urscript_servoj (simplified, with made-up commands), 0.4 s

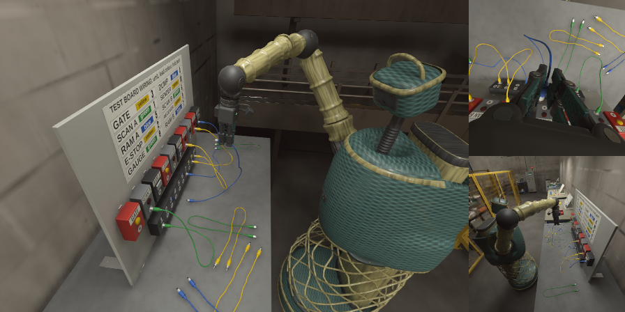R joints 150 21 56 100 -40 -79 69, 630 8 374, 7 -2 -100, 20 98 0, 12. Torso joints 487. Base. Camera 539 746 831, 6 -81 -58, -100 -10 2
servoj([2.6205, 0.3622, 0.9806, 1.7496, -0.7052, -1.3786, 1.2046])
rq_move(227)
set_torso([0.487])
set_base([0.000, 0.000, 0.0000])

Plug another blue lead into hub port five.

servoj([2.6430, 0.3803, 1.0531, 1.6185, -0.6722, -1.5390, 0.9905])
rq_move(255)
set_base([0.000, 0.000, 0.0001])
